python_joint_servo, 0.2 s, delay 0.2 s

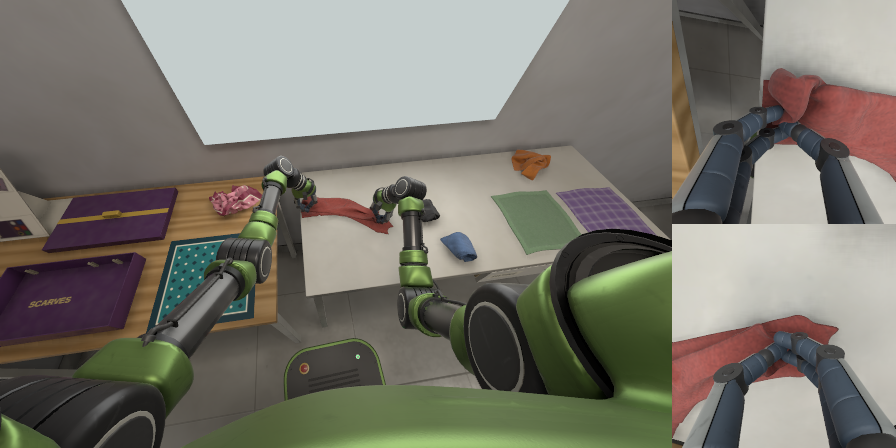R joints 13 13 94 31 -80 130, 586 -284 819, 1 0 -100, -78 -62 -1, 0, tips 0 -5 144, 12 -2 145, -12 3 147. L joints -14 43 45 39 -79 100, 692 -4 820, 1 0 -100, 1 -100 0, 0, tips 0 3 146, 12 -9 148, -12 0 146. Torso joints 597. Base. Head -11 57. Camera 103 -13 1589, 53 -10 -84, -19 -98 0
right.servo_j([0.235, 0.224, 1.637, 0.542, -1.401, 2.267])
right.gripper.move(0.000)
right.move_thumb(0.000, -0.005, 0.144)
right.move_index(0.012, -0.002, 0.145)
right.move_middle(-0.012, 0.003, 0.147)
left.servo_j([-0.249, 0.754, 0.792, 0.680, -1.375, 1.750])
left.gripper.move(0.000)
left.move_thumb(0.000, 0.003, 0.146)
left.move_index(0.012, -0.009, 0.148)
left.move_middle(-0.012, 0.000, 0.146)
torso.move(0.597)
base.move(0.000, 0.000, 0.000)
head.move(-0.188, 0.996)

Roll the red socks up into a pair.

right.servo_j([0.288, 0.162, 1.714, 0.560, -1.445, 2.234])
right.move_thumb(0.000, 0.018, 0.130)
right.move_index(0.012, -0.018, 0.136)
right.move_middle(-0.012, -0.017, 0.136)
left.servo_j([-0.288, 0.654, 0.964, 0.665, -1.411, 1.828])
left.move_thumb(0.000, -0.023, 0.129)
left.move_index(0.012, 0.014, 0.136)
left.move_middle(-0.012, 0.017, 0.136)
